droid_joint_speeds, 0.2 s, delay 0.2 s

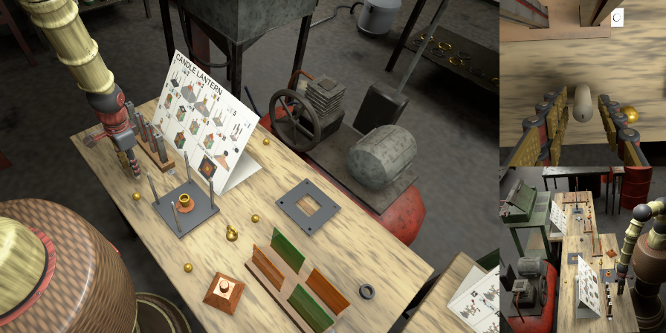R joints -28 22 46 100 0 12 38, 415 202 67, -1 0 -100, -19 -98 0, 37. Torso joints 363. Camera 139 -424 863, 51 34 -79, 61 -79 6

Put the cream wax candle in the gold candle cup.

[0.01, 0.01, 0.00, -0.01, 0.00, 0.00, -0.01, 0.87, 0.000]
